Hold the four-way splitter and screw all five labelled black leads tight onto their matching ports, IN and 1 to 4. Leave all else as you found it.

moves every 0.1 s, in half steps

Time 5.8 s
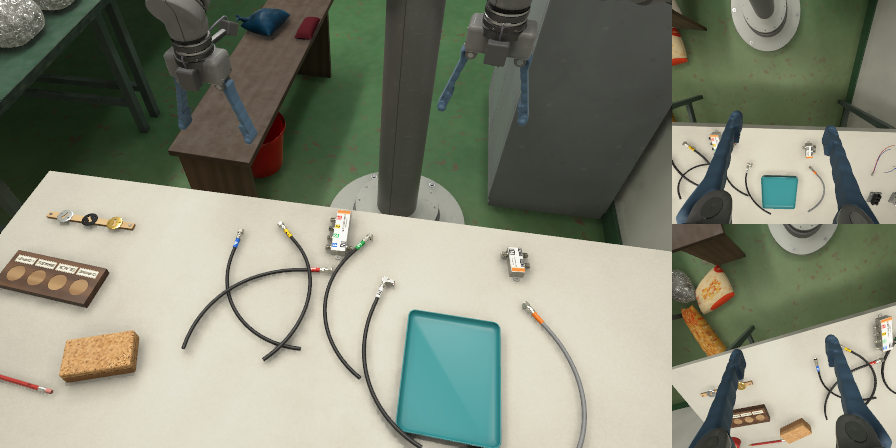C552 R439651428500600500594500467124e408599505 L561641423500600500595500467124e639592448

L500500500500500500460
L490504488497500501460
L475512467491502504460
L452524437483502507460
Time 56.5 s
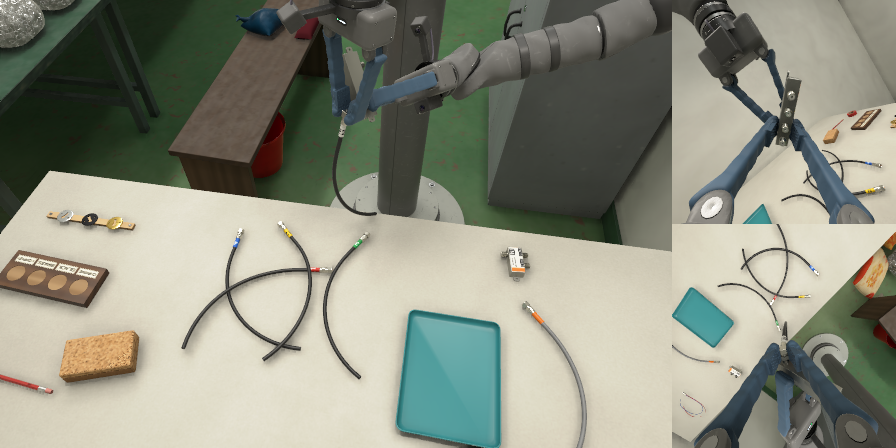C552 R501615392492599493435500576010e463575463 L506614398427475436442572538016e633605448

L493502505453486460500
L495500504
R499502497500500500497
R499502497500502500497
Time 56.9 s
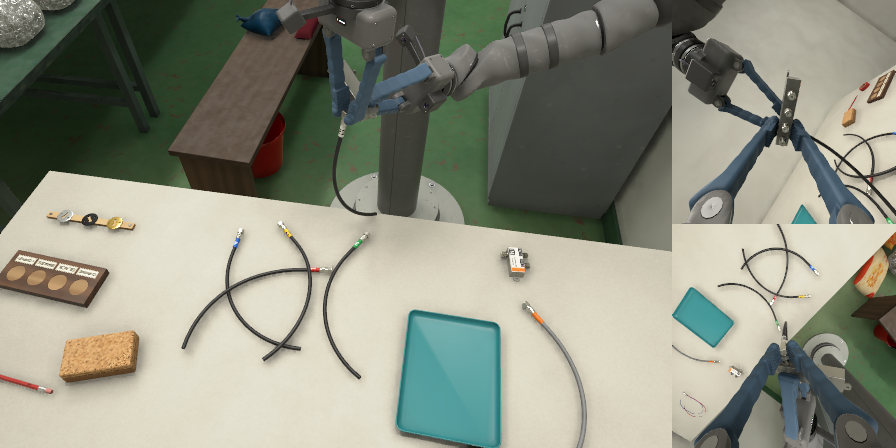C552 R501615392492599493435500576010e463575463 L506614398427475436454587518016e631601447

R499500497500502500497
R499500497500500500497
R501500498500500500500
hold
hold
R500500500
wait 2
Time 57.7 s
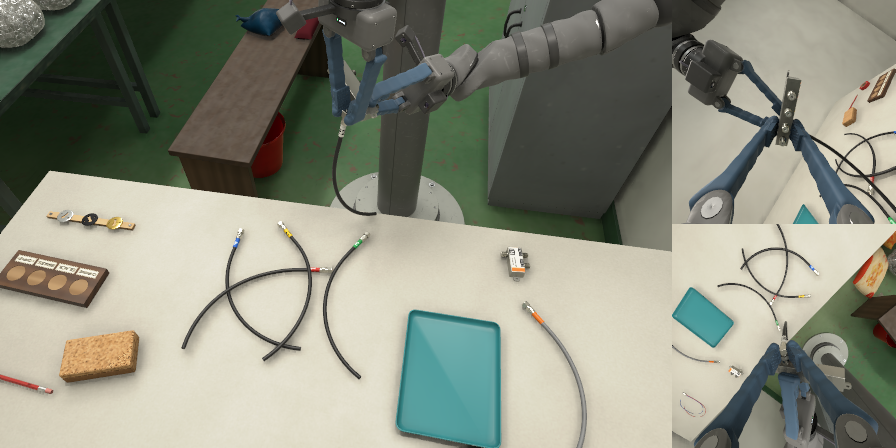C552 R501615392492599494435500576010e463575463 L506614398427475436454587517016e631601447

hold
R501500498500500500510
R501500498500500500508
hold
hold
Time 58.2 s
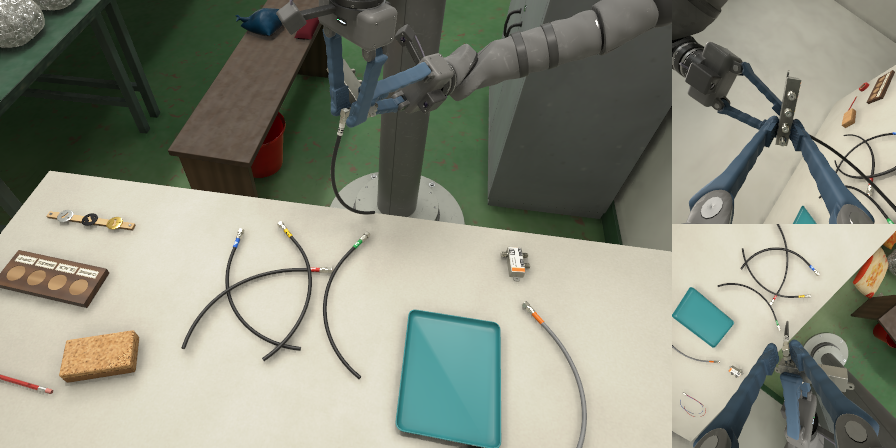C552 R501615392492599494435500576018e464575463 L505614399427474437454587518016e631601447

hold
hold
L500500500505502503500
L501496498532512525500
R498500499 L504494497565522554500
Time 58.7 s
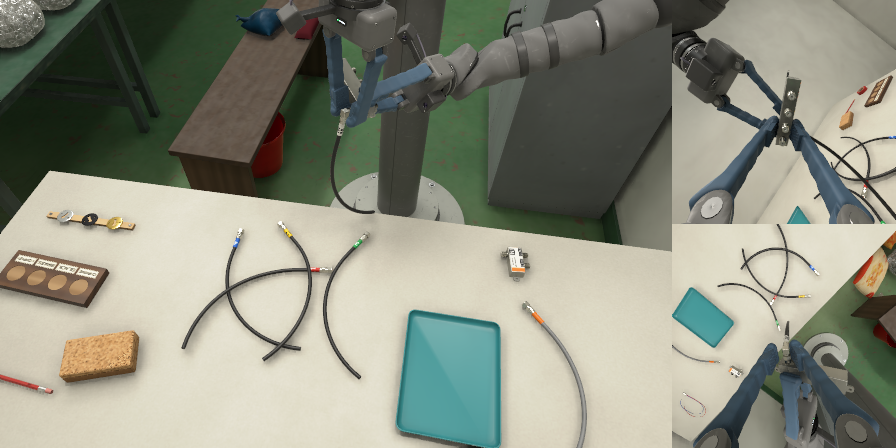C552 R501615392492599494435500576018e464575463 L505614399427475437450583525016e631602447

L506492497592532579500e524556524
L507492495605536593500e524566528
L510492494610538597500
L509494491613540599500
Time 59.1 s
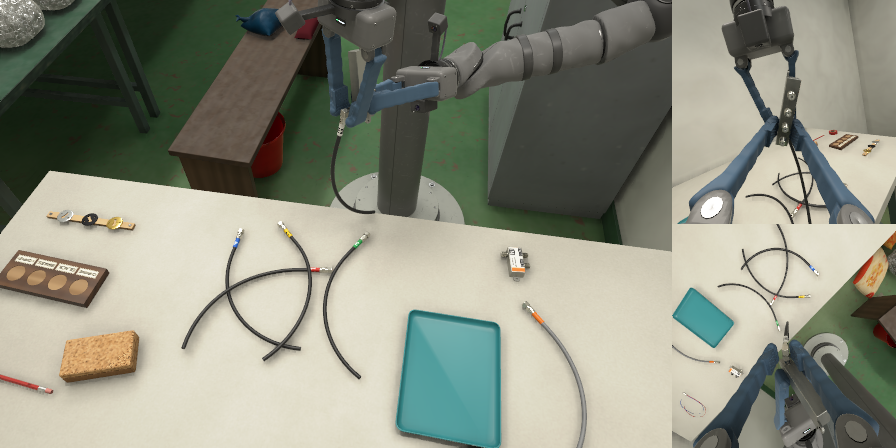C552 R501615392492599494435500576018e464575463 L506613398426475437432528568016e635611451

L510498489613540599500
L510500489613540599500
L510504489614540597500e505580543
L508508488616540598500e498582546
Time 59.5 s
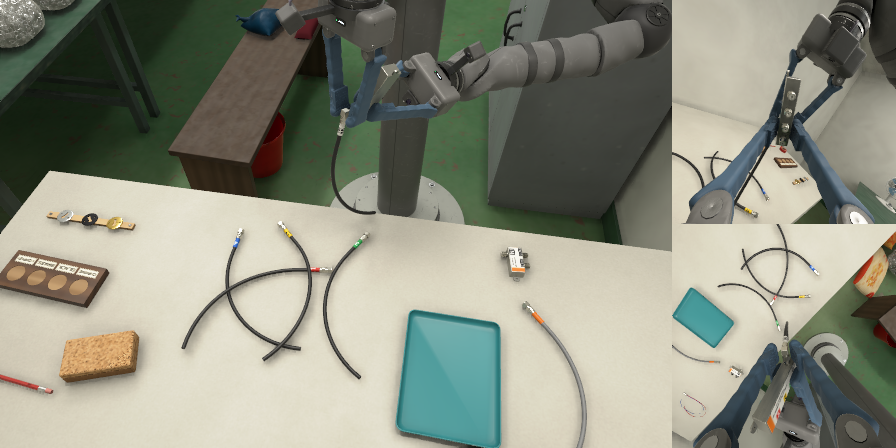C552 R501615391492599494435500576018e464575463 L508613396426475438454452574016e637623457

L506510489616540598500e490584549
L505512491616540598500e480590555
L503512495616538598500e473594560
L500512496614538597500e464596565
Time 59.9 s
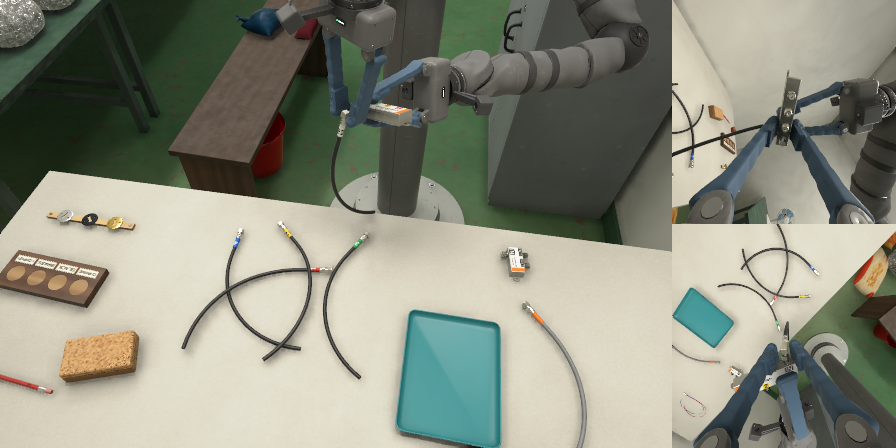C552 R501615391492599494435500576018e464575463 L508615395426475438504405532016e635636464

L499512497615538600500e456594567
L498512499613538599500e451588569
L496512503615538600500
L494510503613540599500
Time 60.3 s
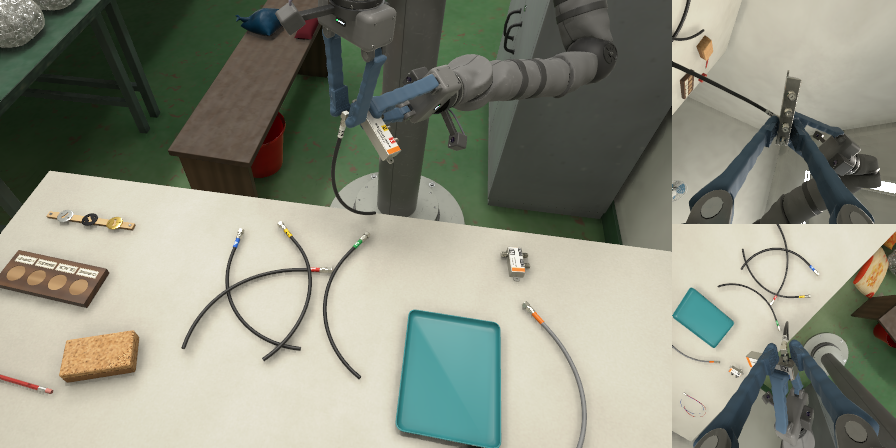C552 R501615391492599494435500576018e464575463 L507617395426475438552420470016e628649474

L492508507613540599500
L492506507613540599500
L491504509614538597500
L492502512614538597500
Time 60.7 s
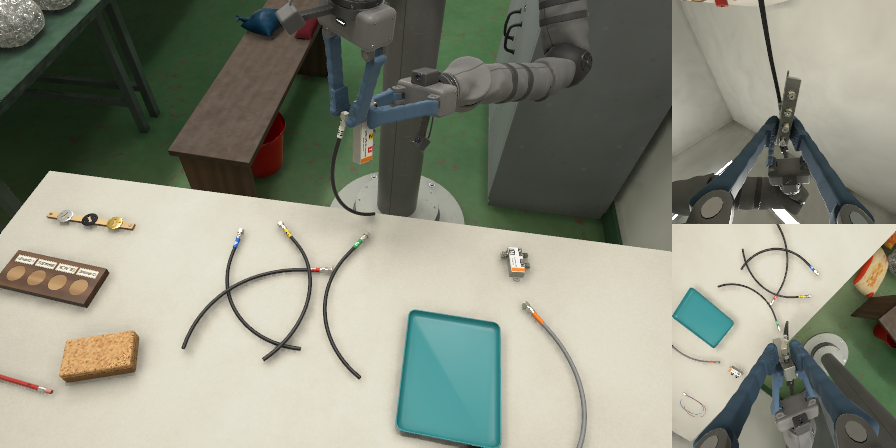C552 R501615391492599494435500576018e464575463 L506618396426474437567486427016e621657482

L492498512614538597500
L492496512611538595500
L494496508582530572500
L495496504550518544500
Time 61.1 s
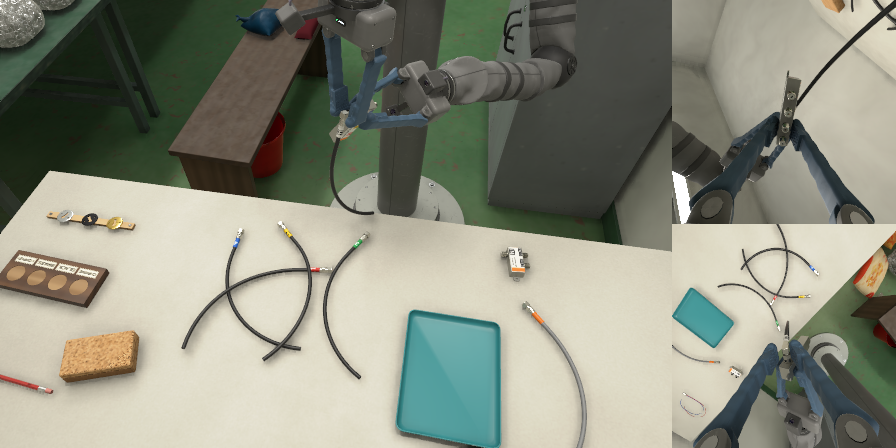C552 R501615391492599494435500576018e464575463 L505618397427474437544553427016e616661487

hold
hold
L500498500503502504500
hold
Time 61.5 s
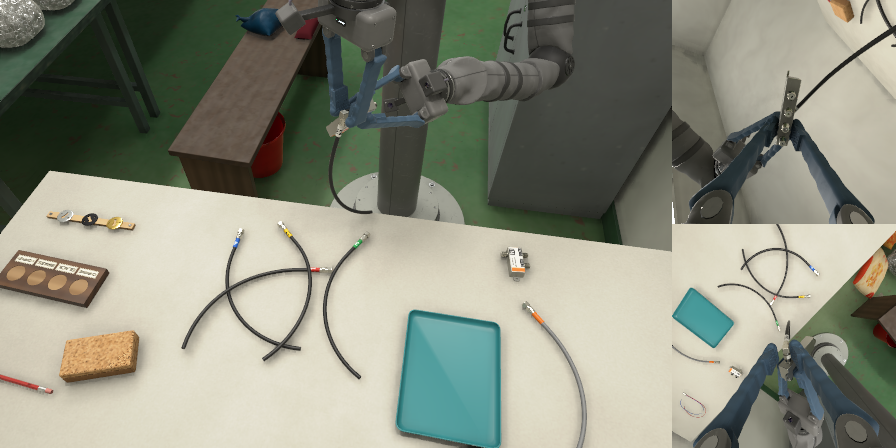C552 R501615392492599494435500576018e464575463 L505617397427474437539560430016e615662487

hold
hold
hold
R500502500501500498489
hold
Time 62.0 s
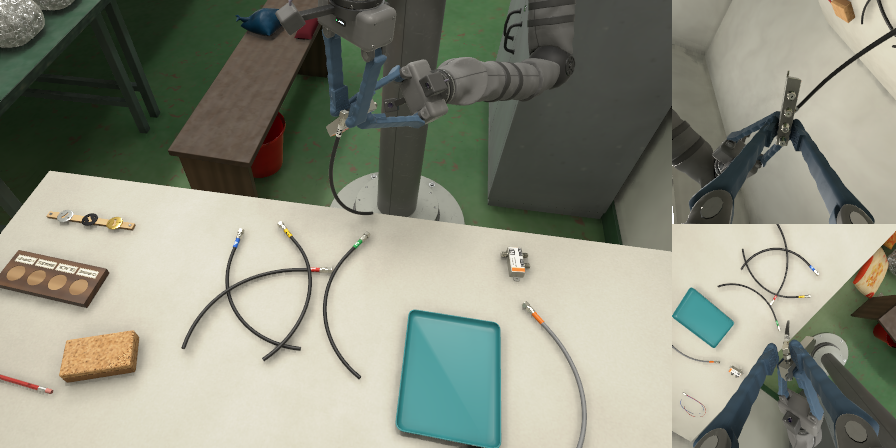C552 R501615391492599494435500576018e464575463 L505617397427474437539560430016e615662487

hold
R500500500500500500500
hold
hold
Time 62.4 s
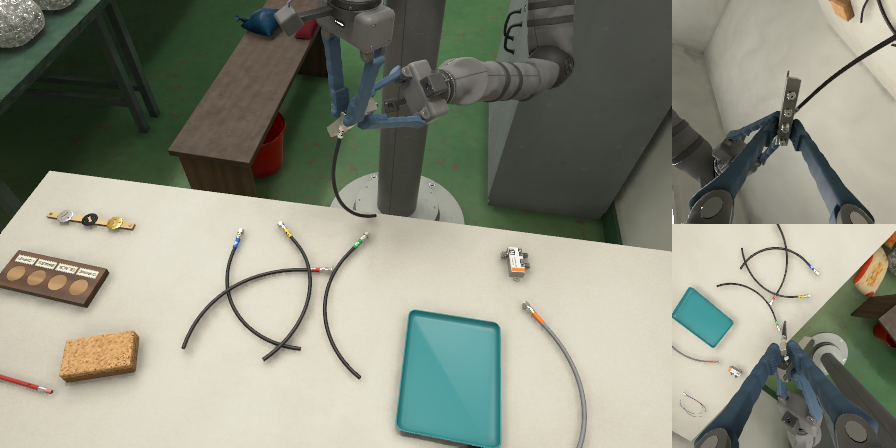C552 R501615392492600494435499576010e463575463 L505617397427474437539560430016e615662488

hold
R503498499498500499497
R503498499498500499497 L498502504493498492500
R503500499500500500497 L499502502465488468500
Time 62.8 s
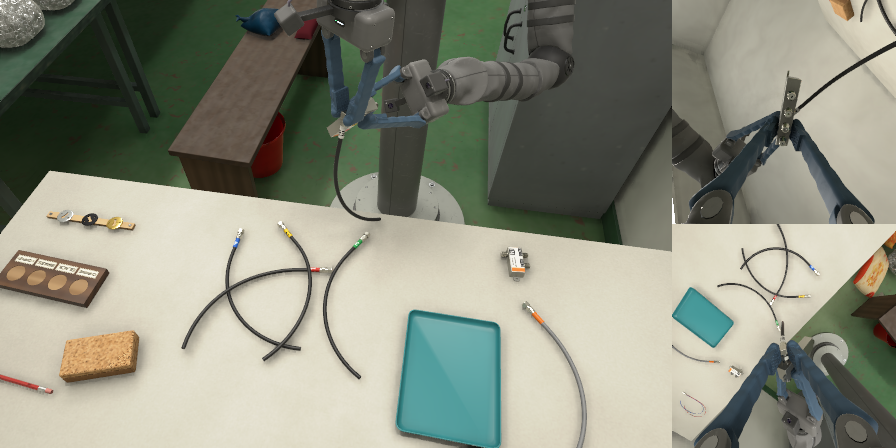C552 R501615392492600494435500576010e463575463 L505617397427474437541558429016e615662488

R503500499500500500497 L501504498432478440500
L505504496405470417500
R503498499500500500497 L505502494391464406500
R503498499500500500497 L506500492387462401500e543466459
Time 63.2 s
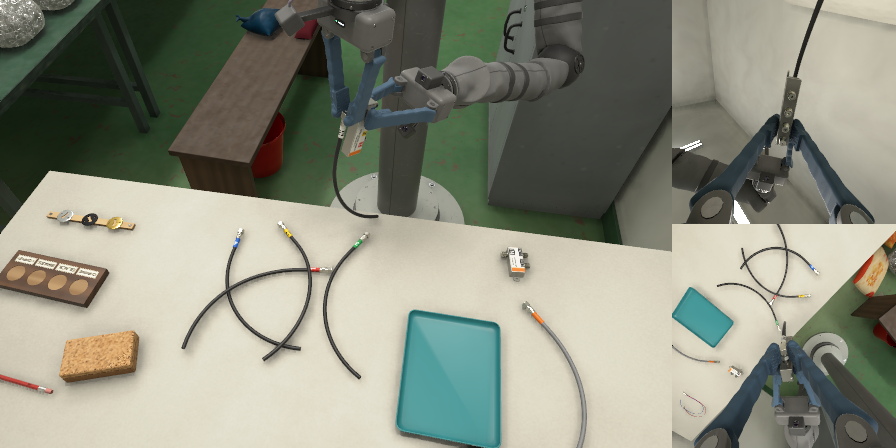C552 R501615392492600494435500576010e463575463 L506618396427474437565501424016e618659484

R501498498500500500497 L508498493385462400500e544462458
R501500498500500500497 L508496493385462400500e549454453
R503500499500500500497 L507494495384462402500e548448451
R500498500500500500497 L506492497384462402500e551440445
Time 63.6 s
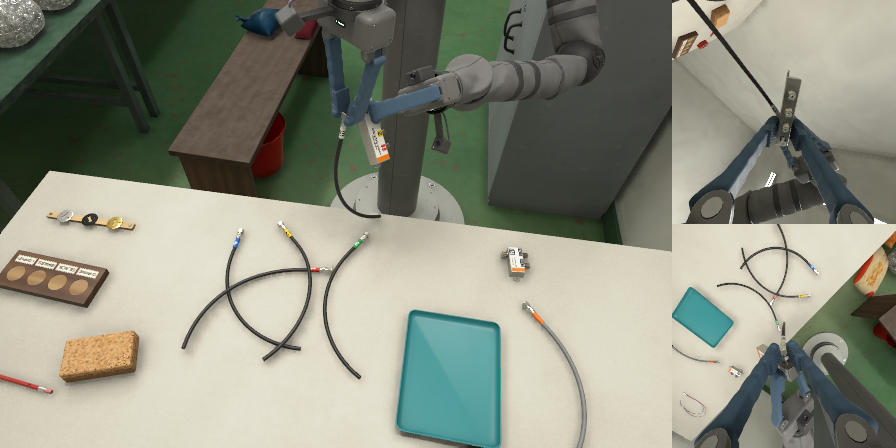C552 R501615391492600494435500576010e464575463 L507617395426475437559430459016e625653478

R500498500500500500497 L505490498384462402500e552428439
R500498500498500499497 L506488501384460402500e552416434
L504486500384462402500e548408433
L503486504384462402500e540404435
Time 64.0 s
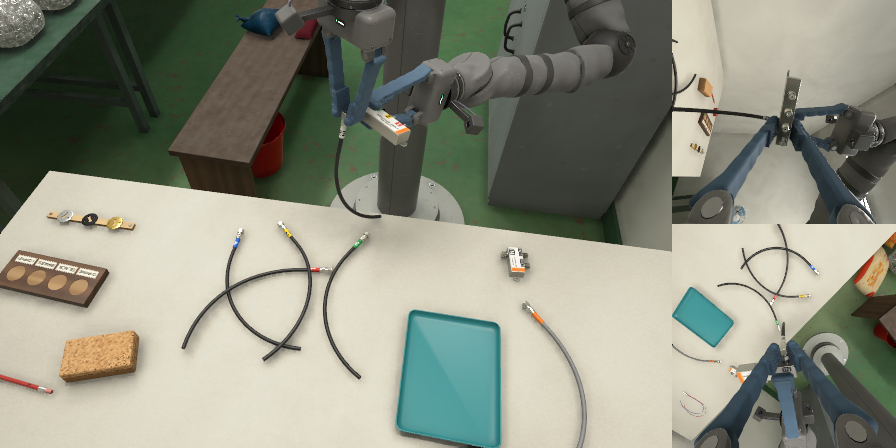C552 R501615392492600494435500576010e463575463 L508615395426475437515403521016e632642468

R500500500500500500497 L502486505384462402500e532402438
R500500500500500500497 L501488507384462402500
R500500500500500500497 L498488508384462402500
R501500498500500500497 L497490510384462402500
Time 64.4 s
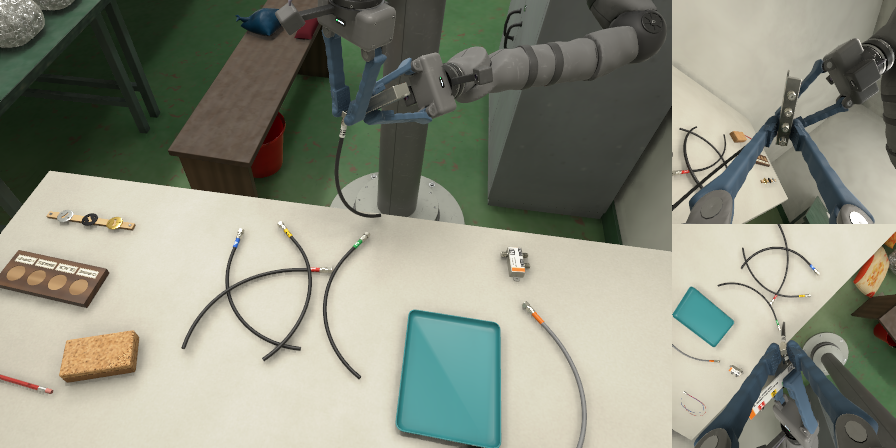C552 R501615392493600494435500576010e463575463 L508614396426476437462438569016e637627459

R499502497500500500497 L494492511384462402500
L494494512384462402500e494416459
R498502499 L491496513384462402500e489416460
R498502499 L489500512384464402500e484418462
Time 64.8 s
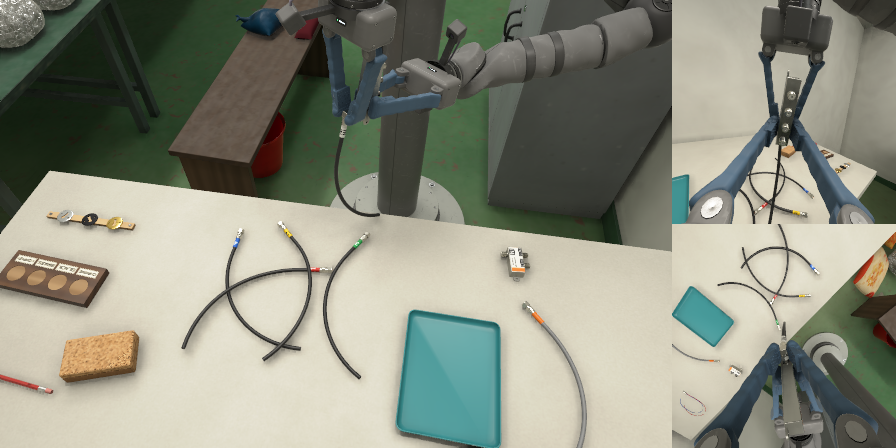C552 R501615392492600494435500576010e464575463 L507613397427476436432513573016e636615453

R498502499500502500497 L489502512384464402500e479424467
L490504511386464403500e475426469
R499502497500500500497 L491506509392466408500e474432473
L492504507422476433500
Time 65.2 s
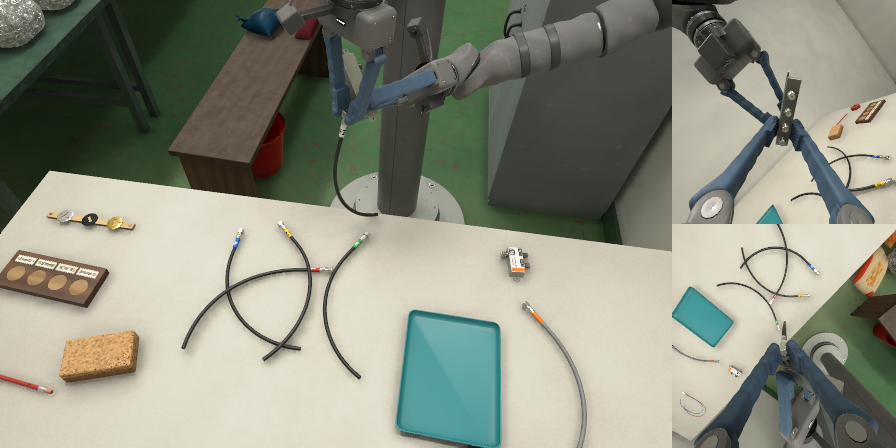C552 R501615392492600494435499576010e464575463 L506614398427475436445577532016e633604448

L495502506453486460500
hold
R499502497500500500497
R498502499500500500497
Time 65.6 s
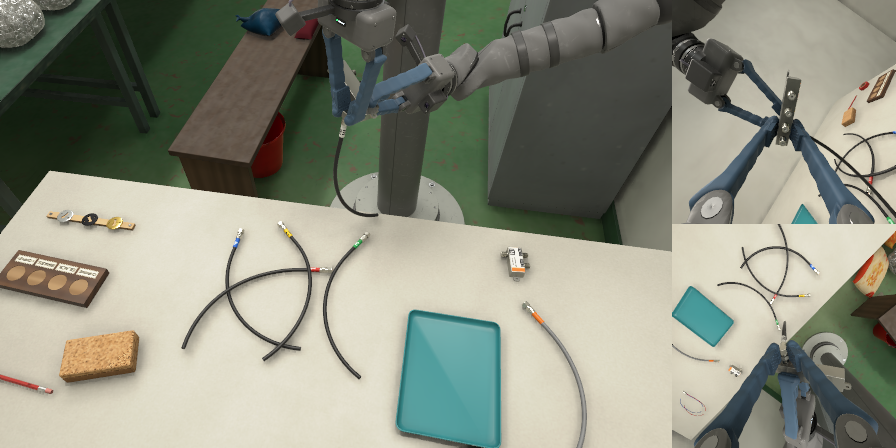C552 R501615392493600494435500576010e464575463 L506614398427475436454587518016e631600447

R498502499500502500497
R498500499499502502497
R499500497497500501497
R499500497497500501497
hold
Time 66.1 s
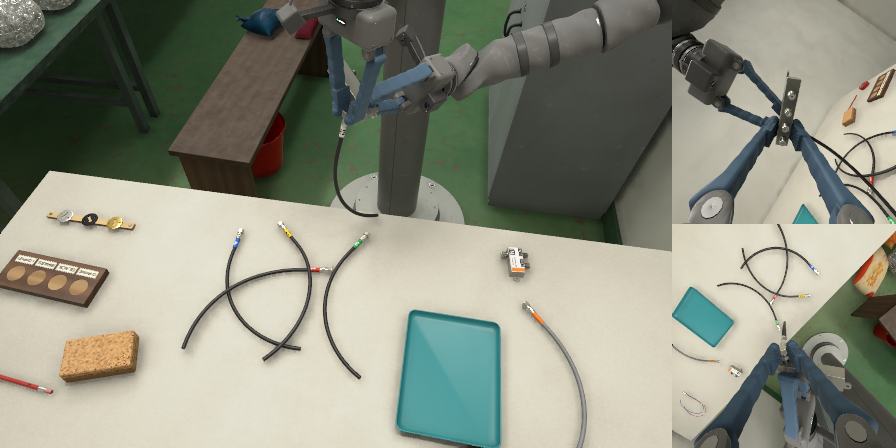C552 R501615392492599494435500576010e463575463 L506614398427475436455587518016e631600446

R499502497500500500500
R499502497500500500497
R499502497500500500497
R500500500500500500497
R500500500500500500497
R500500500500500500497
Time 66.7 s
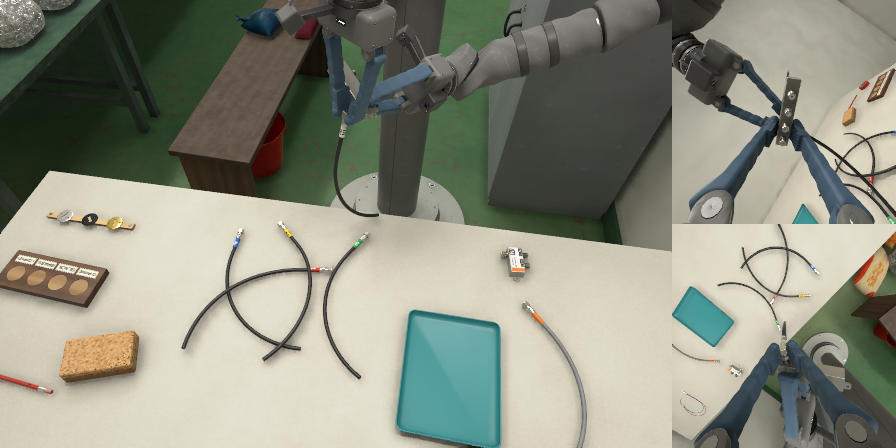C552 R501615392492600494435500576010e463575463 L506614398427475436455587518016e631600446

hold
R500500500500500500510
R500500500500500500508
hold
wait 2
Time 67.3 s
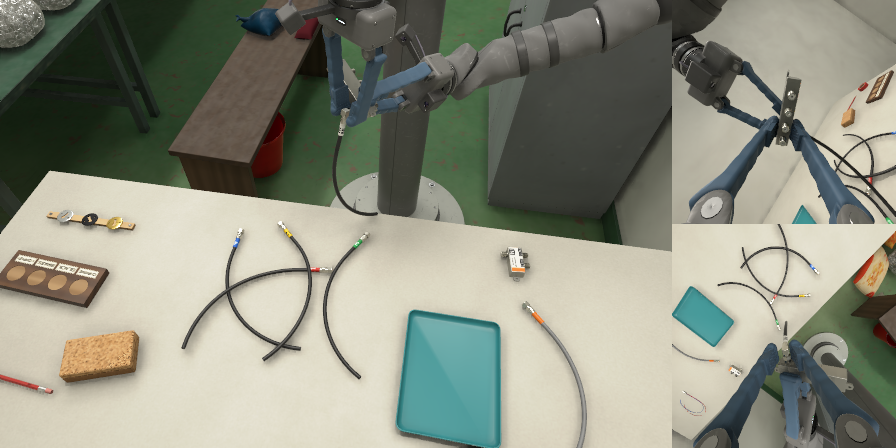C552 R501615392493600494435500576018e463575463 L505614399427475437455587518016e631600446

hold
L500498500504502505500
R499502497 L501496498531512527500
R497502496 L504494497564522555500
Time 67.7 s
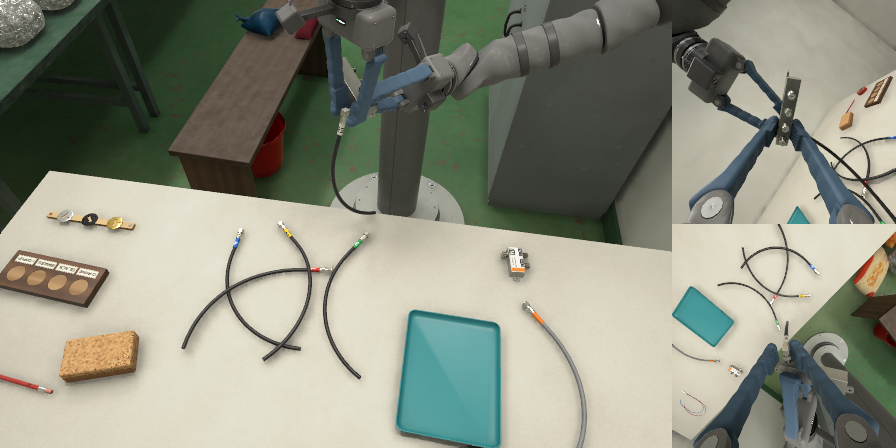C552 R501615392492600494435500576018e463575463 L505614399426475437450583526016e631601447

L506492497592532579500
L509492496606536591500e526564527
L510492494612538596500e525566531
L509496491614540597500e519568532
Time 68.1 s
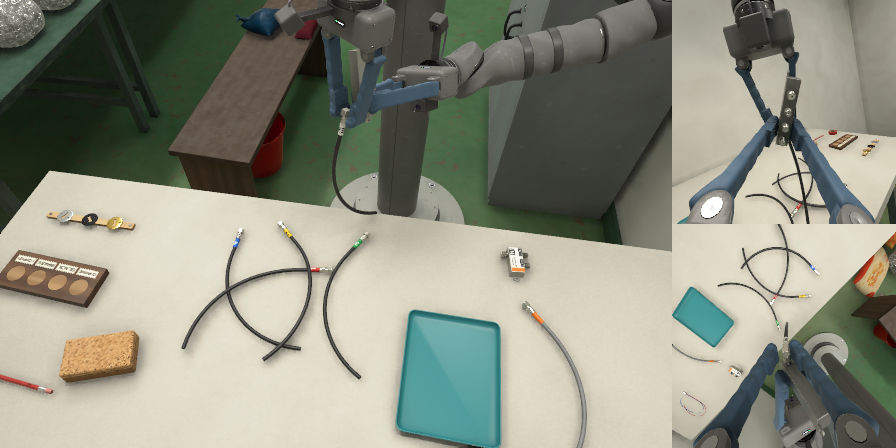C552 R501615391493600494435500576018e464575463 L506613398426475437432528568016e635610450

L510498489614540597500e515576537
L511502488614540597500e511580540
L510504489614538597500e505584543
L507506490616538598500e498586546
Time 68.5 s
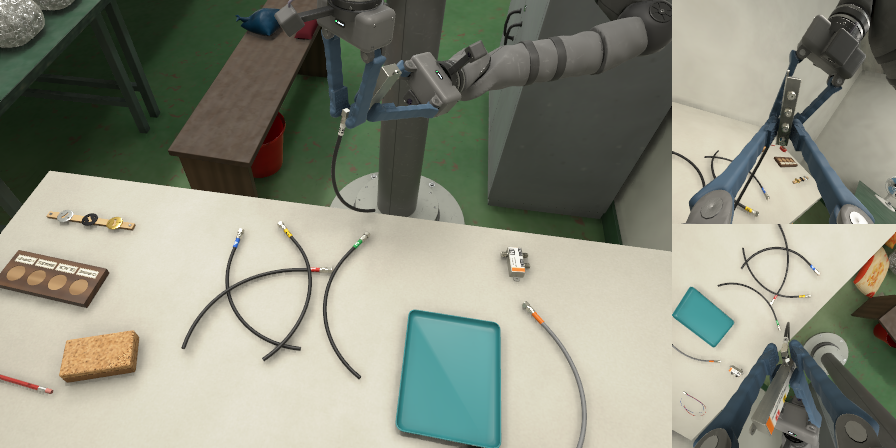C552 R501615391493600494435500576018e464575463 L508613396426476438454451574016e637621456

L505510491615538600500e489590551
L505510491615538600500e482594556
L504512493615538600500e473596560
L500514496616540598500
